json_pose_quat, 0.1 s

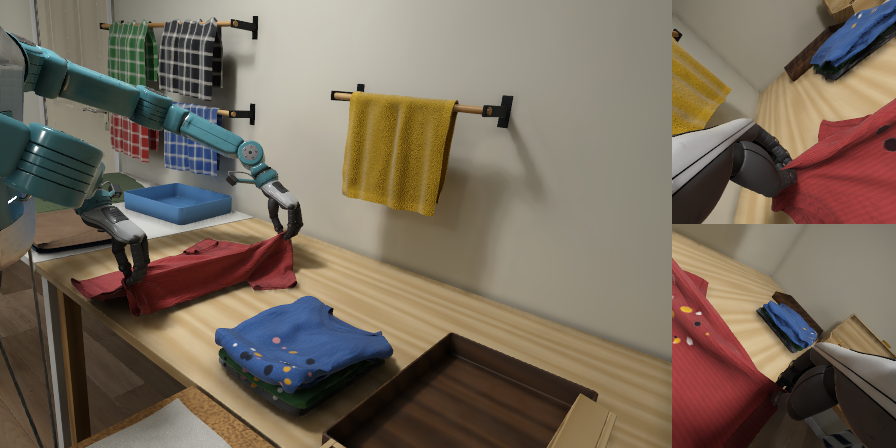R 343 50 87, 8 -4 -100, 86 -51 9, 0, tips 16 42 122, 21 57 125, 4 57 124. L 621 355 87, 8 -4 -100, -85 51 -9, 0, tips 16 -41 123, 21 -55 124, 5 -55 124. Base. Camera 641 -785 462, 9 95 -28, 99 -7 8
{"right": {"position": [0.343, 0.050, 0.087], "rotation": [0.038, 0.868, 0.495, 0.023], "gripper": 0.000, "thumb": [0.016, 0.042, 0.122], "index": [0.021, 0.057, 0.125], "middle": [0.004, 0.057, 0.124]}, "left": {"position": [0.621, 0.355, 0.087], "rotation": [0.023, -0.493, 0.869, -0.039], "gripper": 0.000, "thumb": [0.016, -0.041, 0.123], "index": [0.021, -0.055, 0.124], "middle": [0.005, -0.055, 0.124]}, "base": [0.000, 0.000, 0.000]}

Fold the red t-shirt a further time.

{"right": {"position": [0.351, 0.047, 0.107], "rotation": [0.053, 0.856, 0.514, 0.032], "thumb": [0.017, 0.054, 0.117], "index": [0.021, 0.047, 0.121], "middle": [0.004, 0.055, 0.123]}, "left": {"position": [0.616, 0.364, 0.108], "rotation": [0.032, -0.513, 0.856, -0.054], "thumb": [0.017, -0.053, 0.118], "index": [0.020, -0.045, 0.120], "middle": [0.005, -0.051, 0.122]}}
